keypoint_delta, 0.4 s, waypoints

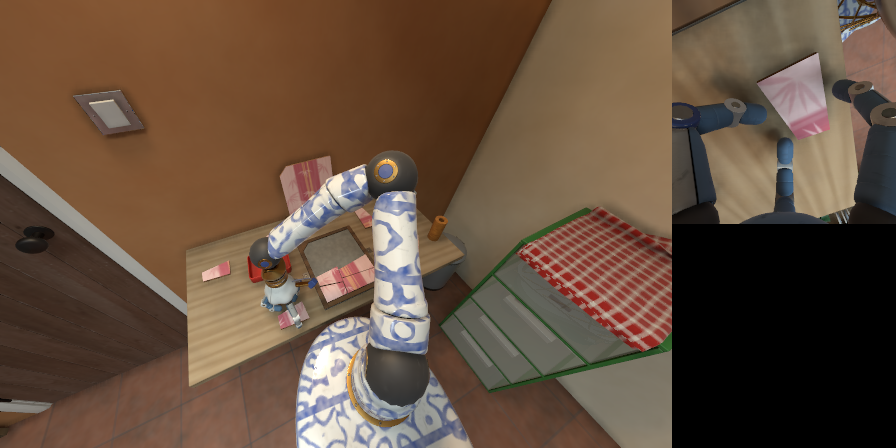R -142 681 273, 8 99 -13, -43 -8 -90, 60, tips 0 -26 131, 52 30 147, -24 15 133. Base. Camera 1498, 0 74 68, 100 0 0

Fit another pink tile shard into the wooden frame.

R500512500501500504499500496t500499500i500500500m500500500 B500500500
